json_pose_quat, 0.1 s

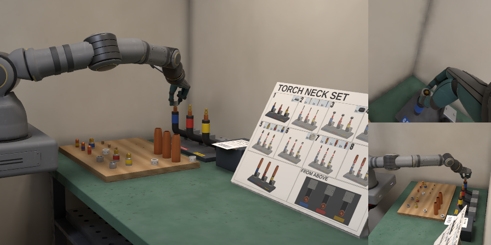R 679 195 158, -5 43 -90, 98 18 3, 9, tips 13 23 105, 13 51 106, 5 37 55. Base. Camera -169 -1265 396, 51 84 -18, 86 -52 1
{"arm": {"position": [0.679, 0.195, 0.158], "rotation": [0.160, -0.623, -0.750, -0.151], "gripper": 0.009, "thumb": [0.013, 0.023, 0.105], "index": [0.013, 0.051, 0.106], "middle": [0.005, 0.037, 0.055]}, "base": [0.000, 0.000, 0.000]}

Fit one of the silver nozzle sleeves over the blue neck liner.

{"arm": {"position": [0.679, 0.194, 0.152], "gripper": 0.000, "thumb": [0.013, 0.028, 0.103], "index": [0.014, 0.045, 0.104]}}
